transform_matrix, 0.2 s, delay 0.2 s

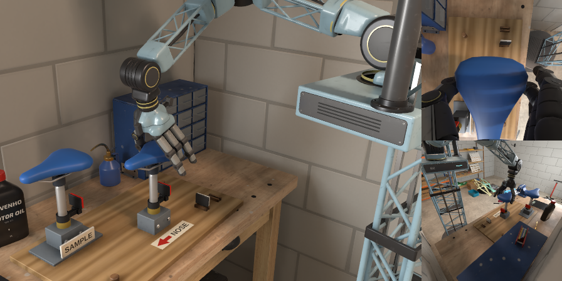R 517 414 251, 9 -29 -95, -96 -26 -1, 109, tips 0 -71 176, 30 95 177, 0 61 178, -30 99 175. Camera -489 1114 801, 69 -62 -38, -66 -75 3
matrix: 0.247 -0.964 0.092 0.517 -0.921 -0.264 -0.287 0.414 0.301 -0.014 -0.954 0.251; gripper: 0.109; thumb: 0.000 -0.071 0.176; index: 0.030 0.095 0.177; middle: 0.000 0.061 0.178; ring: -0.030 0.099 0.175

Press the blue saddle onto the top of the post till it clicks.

matrix: 0.253 -0.964 0.079 0.518 -0.920 -0.265 -0.290 0.413 0.301 0.000 -0.954 0.255; gripper: 0.094; thumb: 0.000 -0.032 0.176; index: 0.030 0.094 0.177; middle: 0.000 0.008 0.170
